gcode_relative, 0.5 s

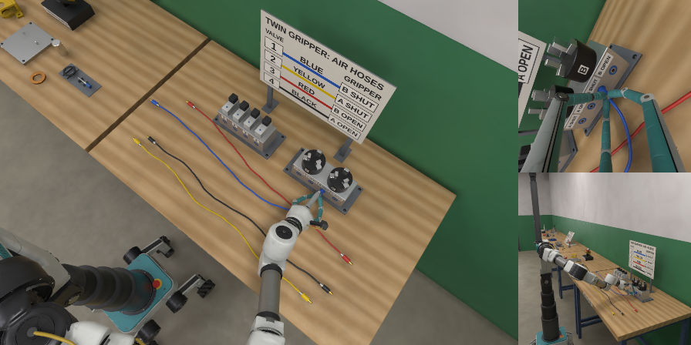R 721 -380 935, 81 6 -58, -58 -4 -81, 5, tips 0 -3 196, 9 8 199, -8 9 200. Camera 320 -464 1998, 29 25 -92, 67 -74 1

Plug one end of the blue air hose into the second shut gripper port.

G91 G1 X-8.0 Y-0.6 Z-3.3 A0.0 B0.0 C0.0 S0.0
M100 (thumb) 0.0 -5.2 2.5
M100 (index) 7.7 4.7 4.1
M100 (middle) -7.1 4.0 3.9
